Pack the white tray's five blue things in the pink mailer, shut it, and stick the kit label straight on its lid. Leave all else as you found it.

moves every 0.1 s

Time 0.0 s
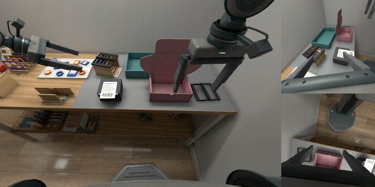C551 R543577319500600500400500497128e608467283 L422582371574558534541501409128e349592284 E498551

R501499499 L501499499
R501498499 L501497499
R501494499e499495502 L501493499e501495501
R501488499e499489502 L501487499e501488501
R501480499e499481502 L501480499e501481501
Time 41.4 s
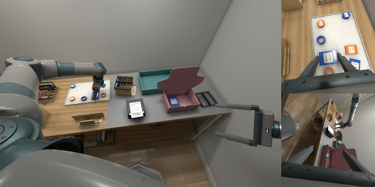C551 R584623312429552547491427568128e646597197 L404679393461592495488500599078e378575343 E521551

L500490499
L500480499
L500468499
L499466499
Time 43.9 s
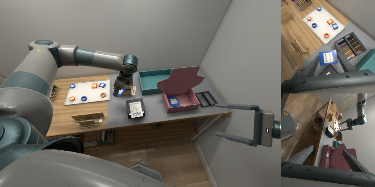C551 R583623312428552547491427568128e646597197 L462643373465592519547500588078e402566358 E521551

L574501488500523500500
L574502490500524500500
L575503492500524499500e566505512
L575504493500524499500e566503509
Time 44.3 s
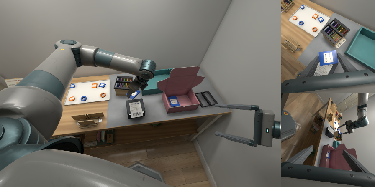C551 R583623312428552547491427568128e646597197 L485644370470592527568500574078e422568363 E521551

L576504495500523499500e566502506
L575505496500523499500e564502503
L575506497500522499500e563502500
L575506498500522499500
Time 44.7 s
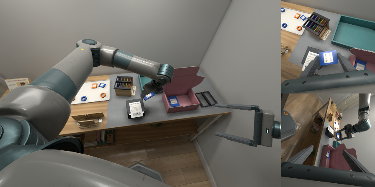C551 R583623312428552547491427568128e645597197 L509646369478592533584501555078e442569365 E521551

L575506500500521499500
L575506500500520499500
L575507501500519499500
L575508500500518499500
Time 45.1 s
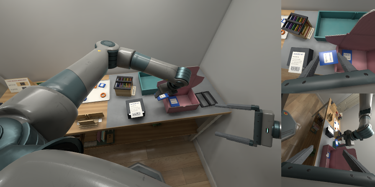C551 R583623312428552547491427568128e645597197 L533648369486592536594501535078e461570363 E521551

L574508501500517499500
L567510501501516499500e553502483
L556513502501513499500
L539514502501510499500
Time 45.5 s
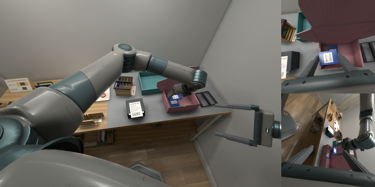C551 R583623312428552547491427568128e645597197 L555651369492592538598501519078e478570357 E521551

L522510502
hold
hold
hold
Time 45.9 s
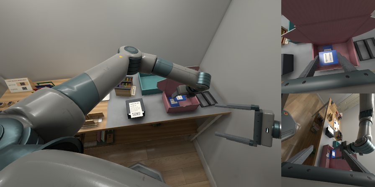C551 R583623312428552547491427568128e645597197 L560654369494592539599500514078e482572355 E521551

hold
hold
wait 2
L497498500
hold
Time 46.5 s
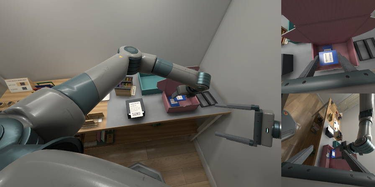C551 R583623312428552547491427568128e645597197 L560654369495592539599500514078e482572355 E521551

hold
hold
hold
L498512502
L497526505
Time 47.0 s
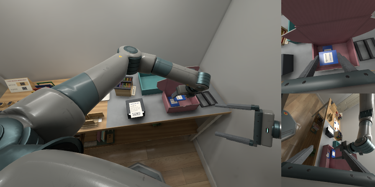C551 R583623312428552547491427568128e645597197 L560654370495592539599500514078e482572356 E521551

L496539507
L496544508
L497543508
L498538507
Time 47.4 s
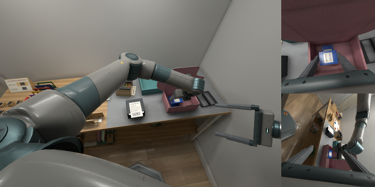C551 R583623312428552547491427568128e645597197 L559667372494592539599500514078e482579353 E521551

L498531506
L498523504
L498514502
L498507501500501500511
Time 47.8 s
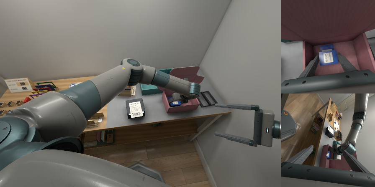C551 R583623312428552547491427568128e645597197 L559676374494592539599500514078e483585351 E521551

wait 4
L499499499
hold
hold
L499483496
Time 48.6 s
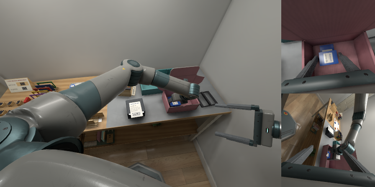C551 R583623312428552547491427568128e645597197 L559677374494592539599500513089e483585351 E521551

L499466493
L497446490500499499500
L493436488500498500477
L484430489500495500500e487460516
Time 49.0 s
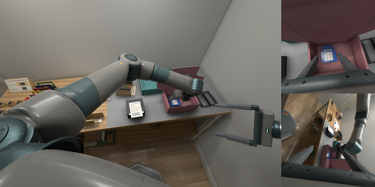C551 R583623312428552547491427568128e645597197 L559664372495592539599500514068e481578354 E521551

L474430492500493500500e482459517
L462434495500490500500
L452439498499488500500
L444445502499487501500
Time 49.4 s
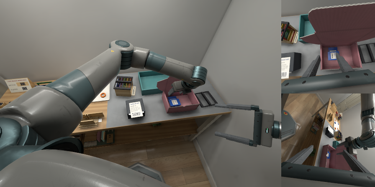C551 R583624312428552547491427568128e645597197 L550644370492592539598499522066e472566360 E521551

L438451506499486501500
L434458510500485501500
L430466514500484501500
L427474518500484501500e440483509
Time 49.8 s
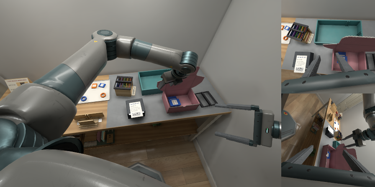C551 R583623312428552547491427568128e645597197 L531630373486592537593499537066e457559365 E521551

L425483521499483501500
L425491523499483500500
L425498525500482500500
L426504526500482500500
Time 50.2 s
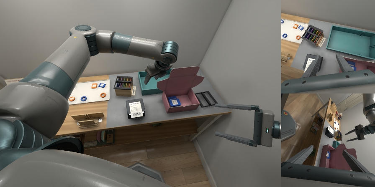C551 R583623312428552547491427568128e645597197 L508626380480592533585500553066e437556366 E521551

L427509527500482501500
L428513528500482501500e446505492
L428515528500482501500e448505490
L429518528500482500500e452504489
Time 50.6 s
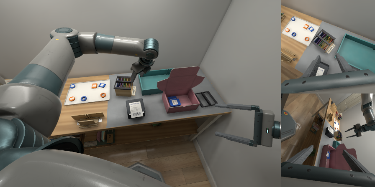C551 R583623312428552547491427568128e646597197 L486629389474592528573500568066e420557364 E521551

L429519528500482500500
L430522528500483500500
L430523528501483500500
L431525527501483500500
